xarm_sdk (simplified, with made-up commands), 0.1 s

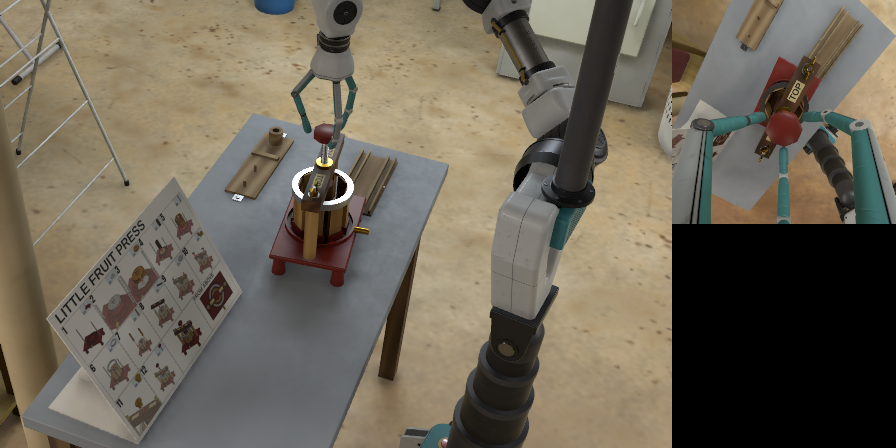R 505 -88 314, 1 0 -100, -96 -27 0, 64, tips 0 -39 199, 33 19 199, -34 19 199. Base. Camera -194 1241 1378, 33 -67 -66, -87 -50 7
arm.set_servo_cartesian([504.7, -87.6, 313.9, -179.7, -0.2, -74.5])
arm.set_gripper_position(312)
arm.move_thumb(0.0, -38.5, 199.0)
arm.move_index(33.1, 19.2, 198.8)
arm.move_middle(-33.7, 18.7, 199.4)
base.move(0.0, 0.0, 0.0)

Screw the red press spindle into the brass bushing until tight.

arm.set_servo_cartesian([504.2, -87.5, 313.7, -180.1, -0.4, -35.5])
arm.set_gripper_position(313)
arm.move_thumb(0.0, -38.7, 199.0)
arm.move_index(33.5, 19.3, 198.8)
arm.move_middle(-34.3, 19.2, 199.4)
base.move(0.1, 0.1, 0.0)
